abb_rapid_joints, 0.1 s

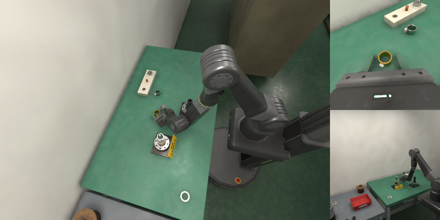R joints -14 52 110 -121 44 -18, 616 34 875, 68 -44 -58, -54 -84 0, 59. Torso joints 467. Base. Camera 416 417 1683, 17 -45 -88, -96 -26 -6
MoveAbsJ [-13.6,52.5,110.2,-121.3,43.7,-18.5], vmax, fine, tool0;
g_MoveTo 58.5;
Set_torso [466.5];
Set_base [0.0,0.0,0.0];

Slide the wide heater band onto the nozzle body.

MoveAbsJ [-13.5,52.4,110.2,-121.3,43.7,-18.6], vmax, fine, tool0;
g_MoveTo 18.5;
Set_base [-0.1,0.1,0.0];
